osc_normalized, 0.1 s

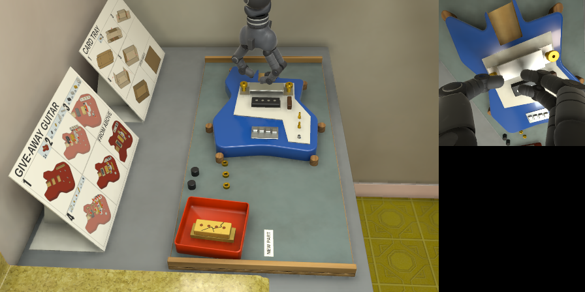R 836 -381 108, -2 0 -100, -99 16 2, 26, tips 0 -25 158, 15 24 160, -15 23 160. Base. Camera 489 762 911, 29 -68 -67, -93 -35 -5

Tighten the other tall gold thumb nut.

[0.064, 0.018, 0.004, 0.000, 0.001, 0.050, 0.65, 0.000, 0.000, 0.000, 0.000, 0.000, 0.000, 0.000, 0.000, 0.000, 0.000, 0.000, 0.000]
